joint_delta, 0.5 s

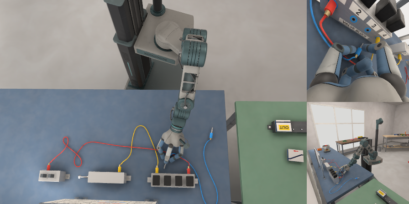R joints 23 56 34 117 8 -23 99, 273 -610 15, 2 -79 -61, -100 -2 0, 21, tips 0 -20 157, 28 0 157, 0 20 157, 24 0 99. Torso joints 552. Base. Camera 307 -721 1292, -15 27 -95, 94 35 -5

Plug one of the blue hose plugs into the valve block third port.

R501499502499499503500479t500514501i508500501m500487497r500500501 B500500500
